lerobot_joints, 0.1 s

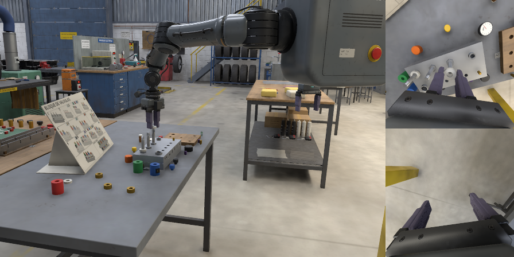R joints 101 43 -116 93 -71 7 139, 518 -289 205, 0 0 -100, 0 100 0, 94. L joints 87 43 -111 53 -70 12 -47, 582 460 144, 0 0 -100, 50 -86 0, 29. Torso joints 537. Base. Camera -891 730 485, 93 -29 -23, -29 -96 2
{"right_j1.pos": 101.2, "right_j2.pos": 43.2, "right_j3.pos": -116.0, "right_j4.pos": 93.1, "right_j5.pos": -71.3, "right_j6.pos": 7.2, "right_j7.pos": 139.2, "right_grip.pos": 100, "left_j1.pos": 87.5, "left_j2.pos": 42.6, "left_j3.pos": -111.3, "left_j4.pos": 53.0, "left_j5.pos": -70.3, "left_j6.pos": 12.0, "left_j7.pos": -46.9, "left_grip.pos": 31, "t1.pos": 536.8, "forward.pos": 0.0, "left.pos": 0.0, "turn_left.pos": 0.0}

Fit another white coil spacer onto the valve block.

{"right_j1.pos": 101.2, "right_j2.pos": 43.3, "right_j3.pos": -116.0, "right_j4.pos": 93.1, "right_j5.pos": -71.3, "right_j6.pos": 7.2, "right_j7.pos": 139.2, "right_grip.pos": 100, "left_j1.pos": 86.6, "left_j2.pos": 42.2, "left_j3.pos": -111.3, "left_j4.pos": 52.3, "left_j5.pos": -69.6, "left_j6.pos": 12.1, "left_j7.pos": -47.0, "left_grip.pos": 25, "t1.pos": 536.8, "forward.pos": 0.0, "left.pos": 0.0, "turn_left.pos": 0.0}
